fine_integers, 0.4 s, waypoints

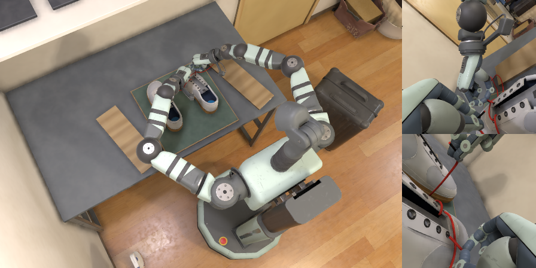R 656 -40 837, 9 22 -97, 60 77 23, 0, tips 15 34 91, 16 44 92, 6 38 53, -9 36 47. L 594 42 914, 10 -21 -97, -60 77 -23, 0, tips 11 -35 106, 14 -45 106, 5 -38 54, -8 -36 48. Base. Camera -35 455 2260, 26 -23 -94, -52 -85 6
65596,-4035,83696,10035,29368,3714,0,1466,3380,9127,1581,4376,9220,571,3803,5259,-850,3601,4661,59393,4202,91421,-10000,29251,-3654,0,1137,-3512,10562,1378,-4476,10594,498,-3789,5409,-831,-3560,4796,0,0,0

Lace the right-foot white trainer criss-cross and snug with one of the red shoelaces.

65596,-4035,83696,10059,29360,3710,46,1571,4200,8627,1758,3694,8789,571,3727,5316,-845,3489,4776,55074,986,91421,-14094,27508,-2602,5,1332,-4714,10186,1541,-3436,10265,500,-3790,5399,-831,-3565,4879,-9,5,0
